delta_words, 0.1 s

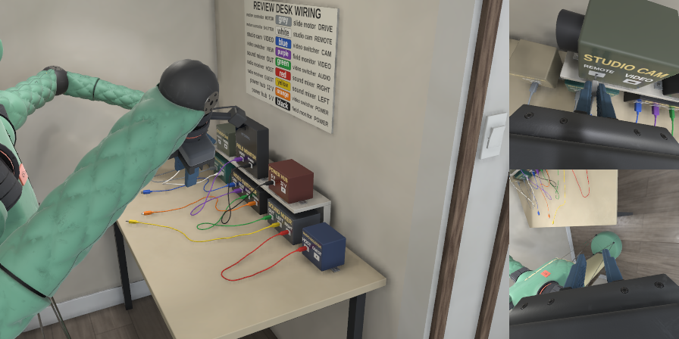R -130 343 811, -15 85 50, 51 50 -70, 30. L -197 703 2016, 63 71 31, 45 0 -89, 11. Base. Camera 890, -1 39 92, 100 1 0

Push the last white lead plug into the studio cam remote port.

R right 1 down 1 tipaway 0 L right 9 up 1 away 5 tipaway 1 tipright 1 close 9
